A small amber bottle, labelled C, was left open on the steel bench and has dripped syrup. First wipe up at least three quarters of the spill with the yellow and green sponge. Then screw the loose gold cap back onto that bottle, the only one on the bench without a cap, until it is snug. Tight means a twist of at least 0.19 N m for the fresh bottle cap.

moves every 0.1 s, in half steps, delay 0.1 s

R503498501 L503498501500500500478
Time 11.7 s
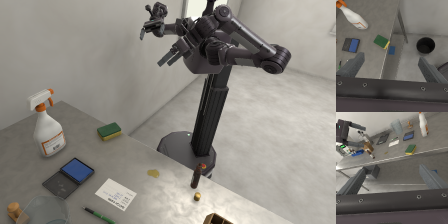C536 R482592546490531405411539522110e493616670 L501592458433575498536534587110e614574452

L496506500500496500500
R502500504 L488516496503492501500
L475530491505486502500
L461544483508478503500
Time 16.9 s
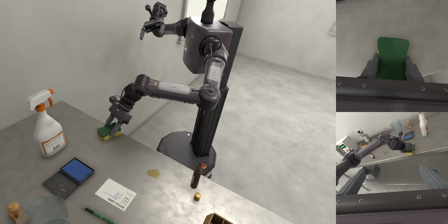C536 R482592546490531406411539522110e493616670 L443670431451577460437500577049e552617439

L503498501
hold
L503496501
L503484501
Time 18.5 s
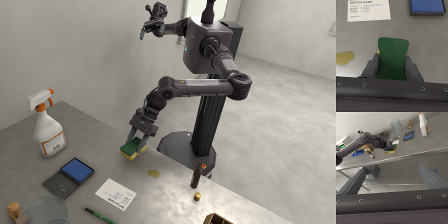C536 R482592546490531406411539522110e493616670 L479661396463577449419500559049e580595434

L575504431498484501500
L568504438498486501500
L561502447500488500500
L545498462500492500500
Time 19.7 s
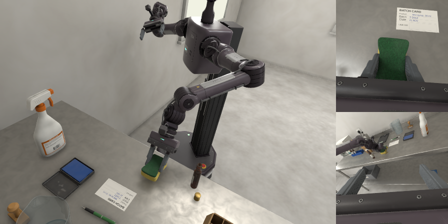C536 R483592546490531406411539522110e494616670 L498664378470577444412500547049e587584436

L502540504
L501528502
L500512494
L497506488
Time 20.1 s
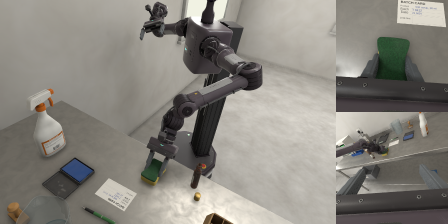C536 R483592546490531405411539522110e493616670 L498670377470577444412500547049e586587436

L492504490
L488504498
L494502513
L502502525
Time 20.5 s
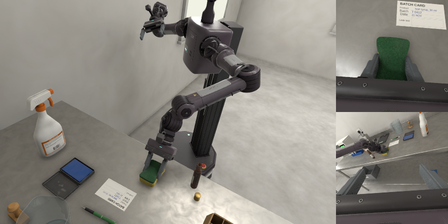C536 R482592546490531406411539522110e493616670 L496671377470577444412500547049e585588435

L512502534
L521502535
L527502519
L524502501
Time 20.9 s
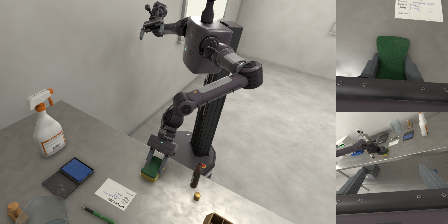C536 R482592546490531405411539522110e494616670 L499671382470577443412500547049e587584436

L512502482
L500502468
L488502464
L478502472
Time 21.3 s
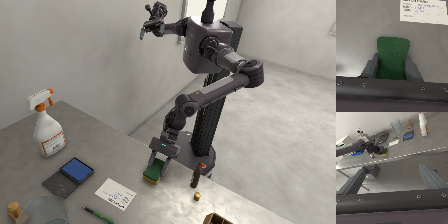C536 R483592546490531405411539522110e493616670 L499671376470577444412500547049e586586436

L478502487
L481502506
L491502525
L504502537
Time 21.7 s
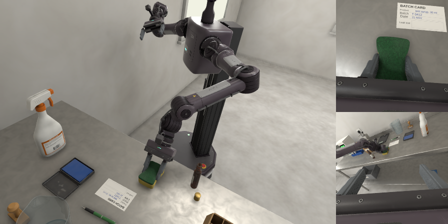C536 R482592546490531406411539522110e493616670 L495671376470577443412500547049e584589435

L518502540
L528502536
L529502518
L523502499
